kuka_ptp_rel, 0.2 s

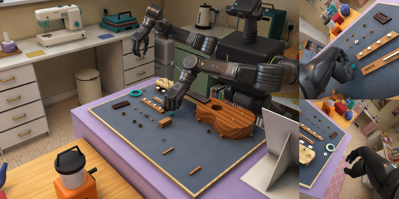R joints 125 82 -76 114 -91 91 -148, 423 -386 179, 0 0 -100, 100 0 0, 20, tips 15 29 125, 24 64 126, 6 64 125, -10 40 66, -21 39 60. L joints 116 13 -98 96 68 -80 87, 533 -35 42, 0 0 -100, -100 0 0, 13, tips 17 -28 106, 17 -67 107, 6 -44 75, -10 -40 66, -22 -39 60. Torso joints 165. Base. Camera 1246 668 686, -55 -66 -51, -77 64 -1

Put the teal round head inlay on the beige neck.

R: GRIP(19.6)
L: PTP_REL {A1 -0.11, A2 -0.06, A3 -0.35, A4 0.04, A5 -0.18, A6 0.30, A7 0.24}
L: GRIP(12.9)
